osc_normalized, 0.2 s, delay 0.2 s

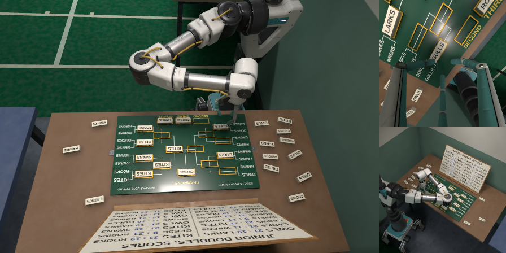R 330 -229 855, 1 -2 -100, -99 13 -1, 49, tips 0 -31 200, 27 16 200, -26 15 200. Base. Camera 826 -594 1743, -47 18 -87, 24 97 8

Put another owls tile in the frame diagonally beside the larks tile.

[0.059, 0.275, -0.001, 0.005, 0.003, 0.005, 0.44, 0.000, 0.000, 0.000, 0.000, 0.000, 0.000, 0.000, 0.000, 0.000, 0.000, 0.000, 0.000]
